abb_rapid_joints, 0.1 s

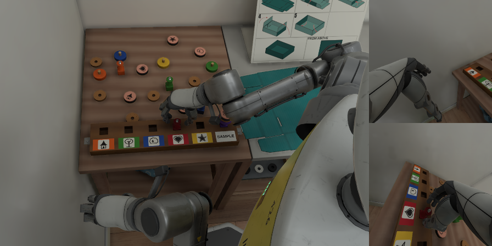R joints -6 58 -40 135 6 -59 51, 416 -280 841, 3 2 -100, 97 23 3, 42, tips 14 22 134, 26 80 135, 7 80 135, -11 43 69. L joints 2 7 -56 133 -33 -105 80, 410 46 926, 19 -29 -94, -86 -51 -2, 104, tips 9 10 133, 25 -112 135, 6 -113 135, -11 -113 131. Torso joints 792. Base. Camera 202 209 1718, 19 -48 -86, -88 -47 7
T_ROB_R: MoveAbsJ [-6.4,57.6,-39.9,135.1,6.1,-58.8,51.4], vmax, fine, tool0;
T_ROB_R: g_MoveTo 41.7;
T_ROB_R: Set_thumb [13.8,21.8,134.3];
T_ROB_R: Set_index [26.1,79.8,135.4];
T_ROB_R: Set_middle [6.9,79.6,135.4];
T_ROB_R: Set_ring [-11.0,43.2,69.4];
T_ROB_L: MoveAbsJ [1.8,7.0,-56.3,133.5,-33.5,-104.7,79.7], vmax, fine, tool0;
T_ROB_L: g_MoveTo 103.7;
T_ROB_L: Set_thumb [8.8,9.9,133.1];
T_ROB_L: Set_index [24.9,-112.4,134.9];
T_ROB_L: Set_middle [6.5,-112.6,135.3];
T_ROB_L: Set_ring [-11.4,-113.3,131.3];
Set_torso [791.6];
Set_base [0.0,0.0,0.0];

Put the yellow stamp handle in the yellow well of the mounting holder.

T_ROB_R: MoveAbsJ [-7.4,60.8,-37.7,137.2,8.5,-58.3,51.8], vmax, fine, tool0;
T_ROB_R: g_MoveTo 42.6;
T_ROB_R: Set_thumb [13.3,21.5,134.5];
T_ROB_R: Set_index [26.1,80.4,135.3];
T_ROB_R: Set_middle [7.1,80.1,135.6];
T_ROB_R: Set_ring [-11.0,44.0,70.6];
T_ROB_L: MoveAbsJ [1.8,7.0,-56.4,133.5,-33.5,-104.7,79.7], vmax, fine, tool0;
